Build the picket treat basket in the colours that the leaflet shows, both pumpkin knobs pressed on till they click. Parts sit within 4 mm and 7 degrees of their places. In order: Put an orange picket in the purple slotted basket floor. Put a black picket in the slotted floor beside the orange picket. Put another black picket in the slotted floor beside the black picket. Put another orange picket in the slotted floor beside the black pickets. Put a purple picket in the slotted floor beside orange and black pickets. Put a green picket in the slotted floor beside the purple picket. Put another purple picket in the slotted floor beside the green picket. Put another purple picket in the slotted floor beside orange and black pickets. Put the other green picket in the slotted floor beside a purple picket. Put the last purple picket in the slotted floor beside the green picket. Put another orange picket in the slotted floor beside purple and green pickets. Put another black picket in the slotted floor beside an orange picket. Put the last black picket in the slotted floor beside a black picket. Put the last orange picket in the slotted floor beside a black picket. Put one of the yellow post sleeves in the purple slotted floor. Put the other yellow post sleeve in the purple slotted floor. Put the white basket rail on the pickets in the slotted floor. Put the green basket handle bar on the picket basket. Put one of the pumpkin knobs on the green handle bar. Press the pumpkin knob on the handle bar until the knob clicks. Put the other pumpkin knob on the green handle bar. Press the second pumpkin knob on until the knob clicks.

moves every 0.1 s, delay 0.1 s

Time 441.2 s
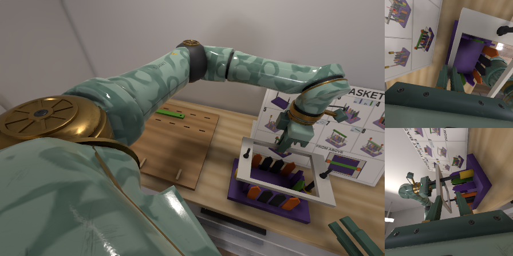C546 R586608278471500596500600500034e578600158 L567604325500600500469500405009e498547347 E554547

R489498525 L499513500
R491499525
R493500519
R495500513
R497499508
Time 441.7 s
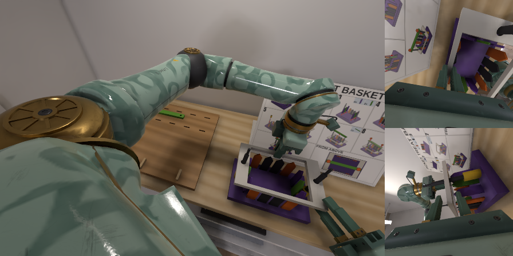C546 R581608289471500596500600500034e579602167 L567609325500600500469500405009e498549346 E554547

R498499505
R499500502
hold
hold
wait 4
R499499500500500500466
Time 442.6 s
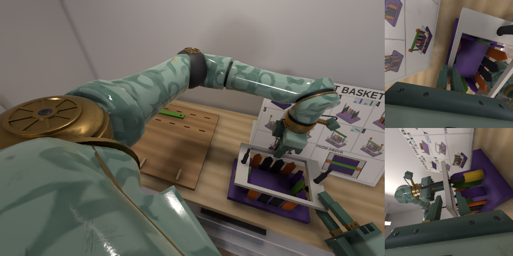C546 R581608291471500596500600500034e579602168 L567609325500600500469500405009e498549346 E554547

hold
hold
hold
L500499500500500500515
hold
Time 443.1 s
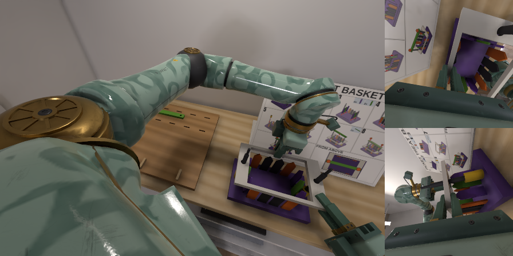C546 R581607291471500596500600500012e579602168 L567609325500600500469500405017e498549346 E554547

hold
hold
L500499499
L500492499
R500500500 L500483500
R500501500 L499476500
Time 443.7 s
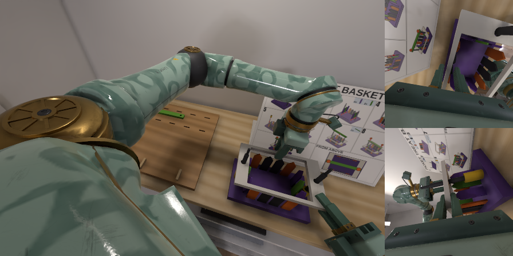C546 R581608291471500596500600500012e580602168 L567606325500600500469500405024e498547347 E554547

R501503499 L499473500
R500505499 L499476500
R500506500 L500481500
R499504500 L500490499
L500496499
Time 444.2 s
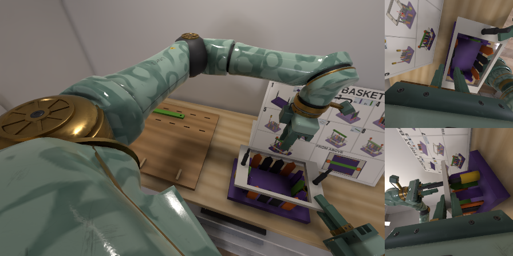C546 R581610291471500596500600500012e578603169 L567595325500600500469500405024e498541347 E554547

hold
R500499500
R500500500
R500504500
R500508499
R500512499
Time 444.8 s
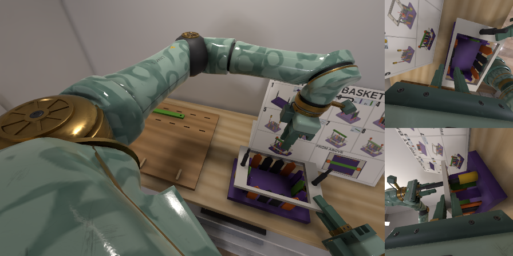C546 R581612291471500596500600500012e577603169 L567595325500600500469500405024e498541347 E554547

R499514500
R499513500
R499509500
R500505500
hold
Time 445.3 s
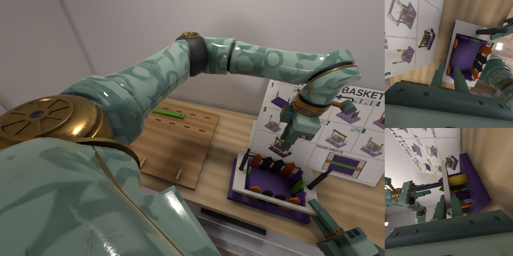C546 R581618291471500596500600500012e574605171 L567595325500600500469500405024e498541347 E554547

R500500499500499500500
hold
hold
hold
R499499500500500500516 L497487502
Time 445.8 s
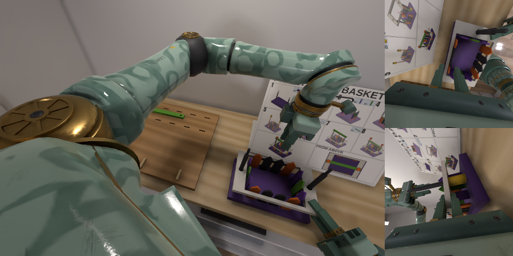C546 R581618291470500595500600500012e575605171 L567595325500600500469500405024e498541347 E554547

R500499498 L492475506500500500514
R503499488 L479473516
R507498476500500500540 L466481525e465492514
R510490467500500500540 L457490531
R511482464500500500513 L454496534
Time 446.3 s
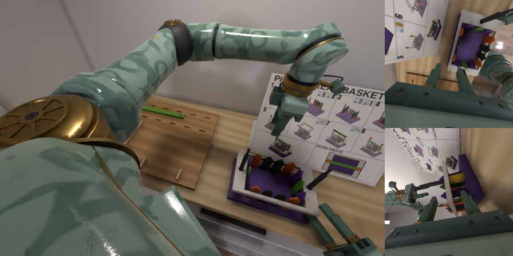C546 R584616283470500595500600500068e575603163 L555585334501600500469500405038e485536352 E554547

R509478470 L453500535
R506478480 L453502534
R502486490 L454504534
L454507534
L455511534
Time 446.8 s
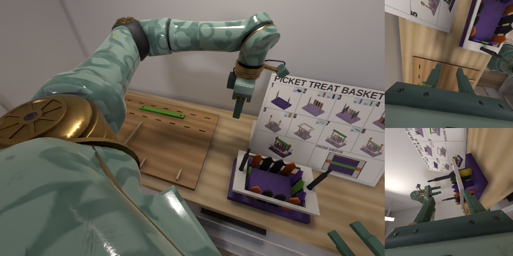C546 R587608273470500595500600500070e578598153 L531587352501600500469500405038e458536355 E554547

L455514533
L456517533
L457520532
L458523531
L459524531
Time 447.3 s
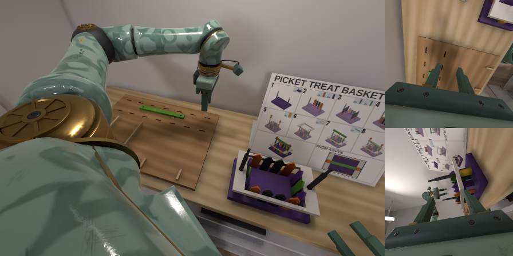C546 R587608273470500595500600500070e578599154 L508597370500600500469500405038e438539351 E554547

L459524531500499500500
L459524531
L458524531500500500500
L458524531
L459524530
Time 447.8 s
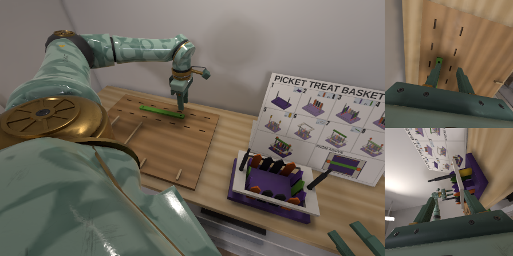C546 R587608274470500595500600500070e578599154 L486610386500600500469500405038e427541347 E554547

L461524528
L469524523
L477523517
L487519510
L494514504
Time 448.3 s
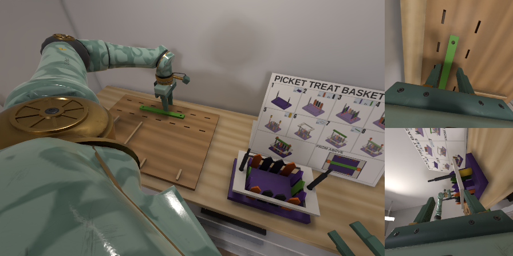C546 R587608274470500595500600500070e578599154 L472622397500600500469500405038e426542346 E554547

L499509500500500500500
L500505500
hold
hold
hold
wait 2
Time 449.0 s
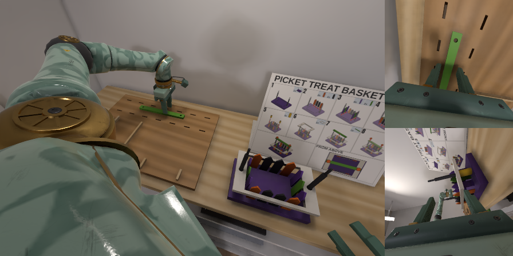C546 R587608274470500595500600500070e578599154 L471625397500600500469500405038e427543347 E554547

L500507499
L500513499501500500500
L500516499
L500514500
L500508500501500500500
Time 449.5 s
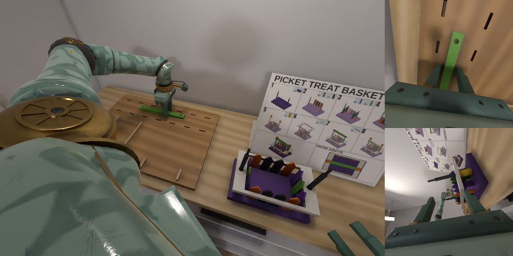C546 R587608274470500595500600500070e578599154 L471631397500600501469501405038e429544347 E554547

hold
hold
hold
L500500500500500500462
hold
hold
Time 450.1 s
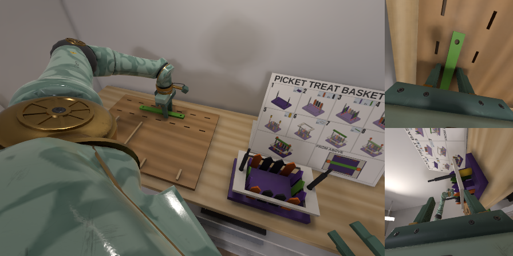C546 R587608274470500595500600500070e578599154 L471631397500600501469501405024e429545347 E554547

hold
L500493499
L500481500
L500467500
L500456500
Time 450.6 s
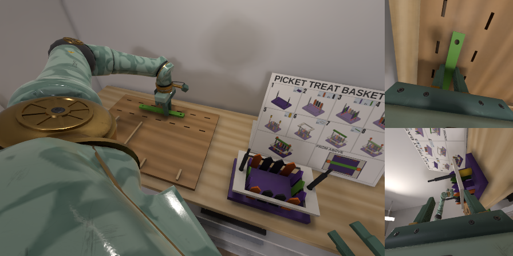C546 R587608274470500595500600500070e578599154 L472626397500600502469502405021e427543346 E554547

L502450497499500500500
L506448492
L513451483
L520458474
L527467466
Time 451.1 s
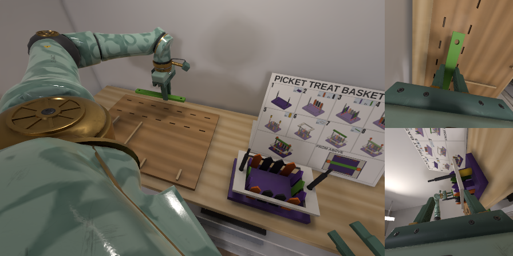C546 R587608274470500595500600500070e578599154 L475601392500600501469501405021e421539343 E554547

L531477460
L533483457
L534486456
L534487456
L534487456
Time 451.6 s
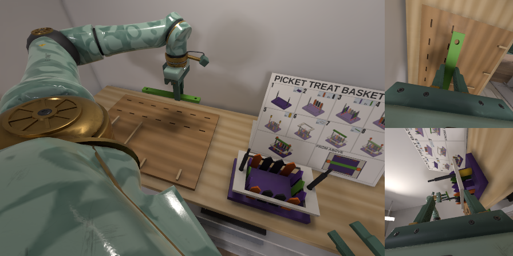C546 R587608274470500595500600500070e578599154 L491591372500600501469501405021e425538345 E554547

L534487456e522498512
L535487456e528494514
L536488457e534494514
L537490458e539498514
Re498501501 L539492459
